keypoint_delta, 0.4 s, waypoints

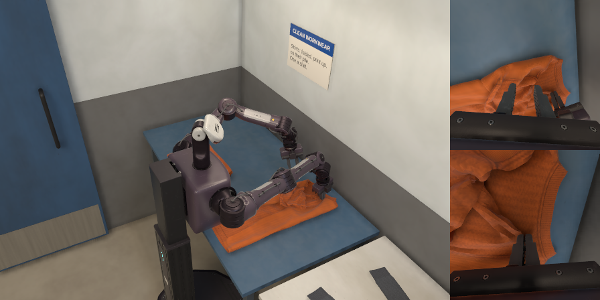R 495 1415 1533, 14 98 13, 77 -19 61, 2. L 345 1286 1629, 20 98 -5, 98 -20 7, 30. Base. Camera 2237, -1 58 81, 100 1 0

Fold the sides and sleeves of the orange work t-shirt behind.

R501499500486503491511497511 L500500500 B500500500
